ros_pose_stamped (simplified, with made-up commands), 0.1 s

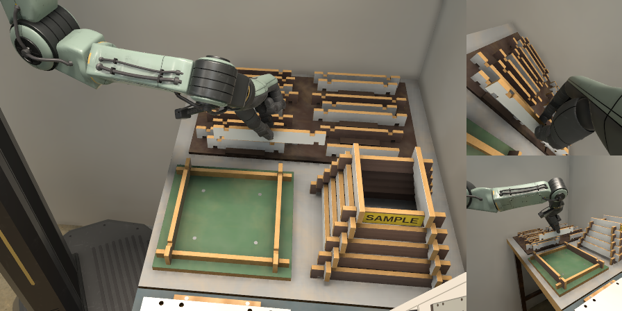R 469 -186 112, 37 -19 -91, 53 85 4, 0, tips 19 45 149, 22 68 150, 8 54 76, -14 51 68. Base. Camera 160 -864 818, 22 65 -73, 94 -34 -2
pose: {position: {x: 0.4691, y: -0.1863, z: 0.1121}, orientation: {x: 0.272, y: 0.939, z: -0.039, w: 0.207}}
gripper: {position: 0.0000}
thumb: {thumb_x: 0.0195, thumb_y: 0.0448, thumb_z: 0.1485}
index: {index_x: 0.0220, index_y: 0.0676, index_z: 0.1502}
middle: {middle_x: 0.0079, middle_y: 0.0536, middle_z: 0.0764}
ring: {ring_x: -0.0136, ring_y: 0.0506, ring_z: 0.0680}
base: {forward: 0.0000, left: 0.0000, turn_left: 0.000}

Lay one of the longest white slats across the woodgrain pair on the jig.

pose: {position: {x: 0.4151, y: -0.2081, z: 0.1099}, orientation: {x: 0.269, y: 0.941, z: -0.035, w: 0.202}}
thumb: {thumb_x: 0.0211, thumb_y: 0.0549, thumb_z: 0.1455}
index: {index_x: 0.0235, index_y: 0.0573, index_z: 0.1467}
middle: {middle_x: 0.0079, middle_y: 0.0538, middle_z: 0.0761}
ring: {ring_x: -0.0136, ring_y: 0.0507, ring_z: 0.0679}
